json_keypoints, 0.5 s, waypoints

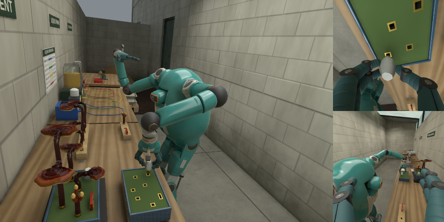R 302 -248 489, -18 98 -7, 98 18 2, 126, tips 0 -75 146, 12 74 147, -12 74 147. L 368 499 117, -12 -27 -96, 91 -41 0, 26, tips 0 21 145, 12 -23 146, -12 -20 147. Base. Camera 634 1211 616, -40 -86 -31, -92 39 10
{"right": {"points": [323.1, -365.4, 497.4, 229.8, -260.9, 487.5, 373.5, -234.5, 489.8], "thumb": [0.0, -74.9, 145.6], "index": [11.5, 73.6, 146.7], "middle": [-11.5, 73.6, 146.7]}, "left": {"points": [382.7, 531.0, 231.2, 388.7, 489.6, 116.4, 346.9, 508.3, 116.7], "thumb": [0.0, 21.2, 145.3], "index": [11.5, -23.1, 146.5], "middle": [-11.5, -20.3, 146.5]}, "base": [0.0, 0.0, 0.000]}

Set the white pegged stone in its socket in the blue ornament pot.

{"right": {"points": [323.2, -365.5, 497.6, 229.9, -261.0, 487.7, 373.6, -234.6, 490.0]}, "left": {"points": [382.5, 531.3, 221.4, 381.7, 493.0, 106.6, 353.5, 505.5, 106.8], "thumb": [0.0, 8.7, 140.8], "index": [11.5, -13.8, 144.4], "middle": [-11.5, -10.5, 143.6]}, "base": [0.1, 0.1, 0.000]}
